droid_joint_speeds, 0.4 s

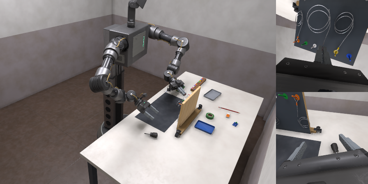R joints 55 70 -121 124 58 -42 -140, 488 -406 124, 91 0 -41, 11 -96 25, 110. L joints 88 -5 -132 93 15 -65 -67, 604 -139 193, 83 -49 -26, 51 86 0, 3. Torso joints 789. Base. Camera 875 -1486 1031, -37 76 -54, 88 47 6

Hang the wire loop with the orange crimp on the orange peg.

[0.00, 0.00, 0.00, 0.00, 0.00, 0.00, 0.00, 0.00, -0.04, -0.01, 0.02, -0.17, -0.04, 0.14, 0.02, 1.00, 0.000, 0.000, 0.000, 0.000]
